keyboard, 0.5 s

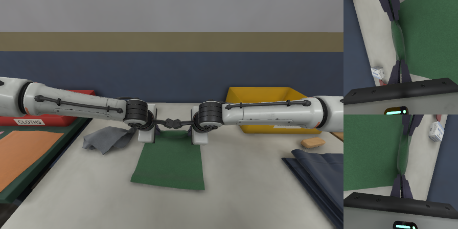R 86 405 423, -6 81 59, 3 -59 81, 4. L -66 405 430, 12 81 58, -3 58 -81, 6. Base. Head 0 36. Camera 449, 0 58 81, 100 0 0

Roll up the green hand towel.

R> a1 f6 w20 i15 e2 l1 x4 L> f6 w25 i15 e2 l1
